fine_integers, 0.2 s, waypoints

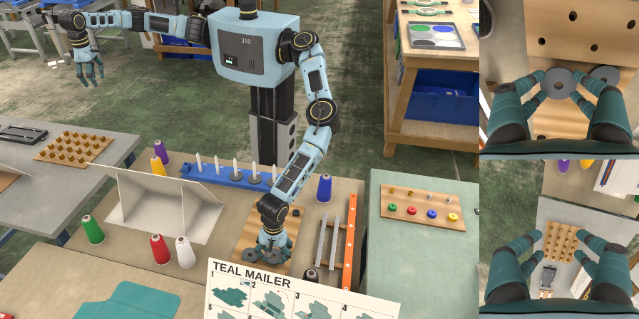R 435 -480 410, 0 0 -100, 86 51 0, 49, tips 19 -33 131, 19 33 131, -19 33 131, -19 -33 131. L 535 381 41, 0 0 -100, 37 -93 0, 39, tips 19 27 130, 19 -28 131, -19 -28 131, -19 26 131. Base. Camera 1078 705 968, -61 -47 -64, -57 82 -7
43537,-47984,40993,15539,27299,1,4924,1857,-3262,13078,1857,3281,13104,-1857,3282,13104,-1857,-3279,13105,53543,38115,4137,-30836,-5962,-16,3856,1877,2652,13040,1857,-2824,13073,-1857,-2781,13072,-1857,2587,13068,0,0,0

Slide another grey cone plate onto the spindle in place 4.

43463,-47975,41023,15533,27284,15,4949,1857,-3282,13080,1857,3316,13107,-1857,3316,13107,-1857,-3314,13109,51287,35121,6377,-30978,-5152,-1,2384,1853,1571,12785,1857,-1101,12622,-1857,-913,12575,-1857,868,12533,10,11,2
